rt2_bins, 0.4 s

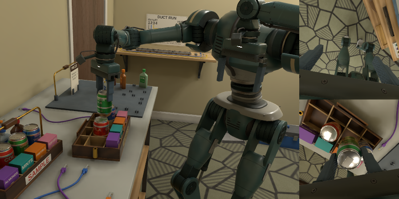R 545 -224 979, 0 0 -100, 1 -100 0, 52. L 321 145 1092, 0 0 -100, 0 -100 0, 110. Base. Camera 1029 528 1304, -64 -68 -35, -75 66 6

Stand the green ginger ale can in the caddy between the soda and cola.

0 128 128 115 128 128 128 145 128 128 128 128 128 128 0 128 128 128
